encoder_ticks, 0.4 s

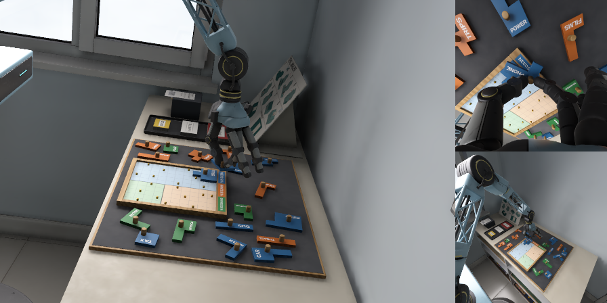R joints -36 50 -26 100 28 34 39, 729 183 91, 5 -6 -100, 72 -68 8, 9, tips 0 -17 176, 30 107 170, 0 14 178, -30 113 167. Torso joints 579. Base. Camera 622 -1199 706, 8 92 -39, 99 -2 15
1643,2619,1754,3182,2369,2440,2486,9,0,-17,176,30,107,170,0,14,178,-30,113,167,579,0,0,2048

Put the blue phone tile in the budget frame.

1709,2553,1881,3281,2248,2341,2160,0,0,-14,175,30,105,171,0,9,176,-30,115,165,579,0,0,2048
